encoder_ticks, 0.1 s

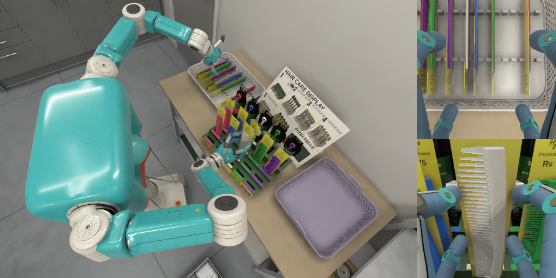R joints 95 29 -120 112 -18 -79 -89, 529 -20 230, 90 43 -5, 27 -65 -71, 62, tips 0 -38 123, 38 0 123, 0 37 123, -37 0 123. L joints 61 81 -59 108 -120 71 22, 541 431 242, 54 20 -82, 79 -46 40, 97, tips 0 57 123, 55 0 123, 0 -54 123, -55 0 124. Torso joints 508. Base. Camera 276 -353 981, 14 44 -89, 97 -23 4
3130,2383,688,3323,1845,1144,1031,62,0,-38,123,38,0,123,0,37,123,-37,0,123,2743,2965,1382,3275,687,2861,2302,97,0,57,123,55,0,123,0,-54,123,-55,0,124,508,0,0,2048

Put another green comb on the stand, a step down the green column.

3130,2383,688,3323,1844,1145,1031,47,0,-16,116,6,-4,111,3,8,112,-8,-4,112,2760,2876,1362,3102,842,2912,2167,84,0,52,123,44,0,123,0,-42,123,-44,0,124,508,0,0,2048
